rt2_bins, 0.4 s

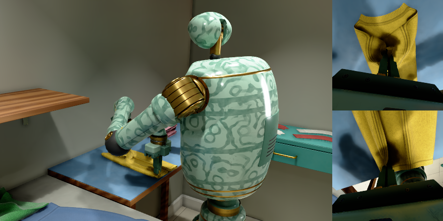R 262 74 24, 1 0 -100, -13 -99 0, 2. L 482 16 34, 0 0 -100, -55 -84 0, 4. Base. Camera -347 1035 566, 50 -83 -25, -85 -52 4

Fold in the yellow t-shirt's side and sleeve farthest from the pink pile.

0 128 128 127 128 128 128 214 126 123 127 128 128 128 234 128 128 128
